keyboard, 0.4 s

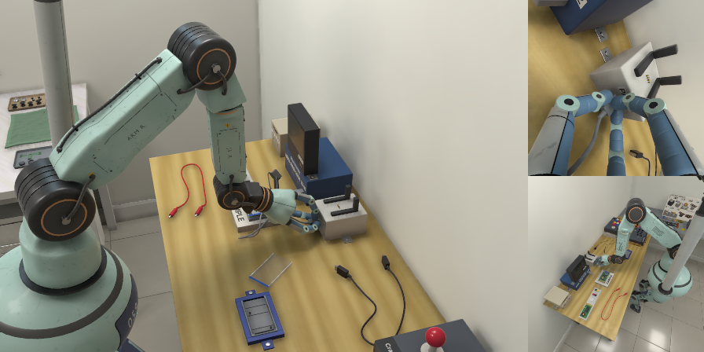R 105 877 1056, 79 56 24, 55 -48 -68, 6, tips 0 -14 145, 1 1 140, -15 9 146. Base. Camera 920, -1 58 82, 100 3 0

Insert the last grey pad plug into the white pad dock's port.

> a5 s2 x1 thumb 0 -10 4 index 2 0 0 middle -13 11 7
